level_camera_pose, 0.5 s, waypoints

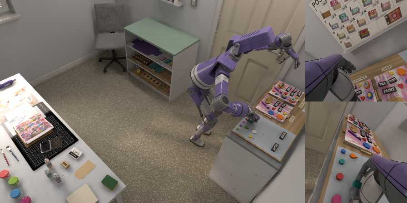R 818 1410 1133, 0 100 0, 92 0 40, 8, tips 18 30 106, 18 63 107, 7 44 69, -10 41 61. L 1085 1041 1419, 0 100 0, -84 0 54, 96, tips 15 12 123, 21 -106 124, 4 -106 125, -13 -107 122. Base. Camera 1440, 1 72 70, 100 -1 0
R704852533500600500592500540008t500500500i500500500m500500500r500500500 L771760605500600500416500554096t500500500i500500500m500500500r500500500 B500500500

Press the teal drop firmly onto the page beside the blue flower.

R723843550503600502592496540000t500503498i501497499m500501496r500501497
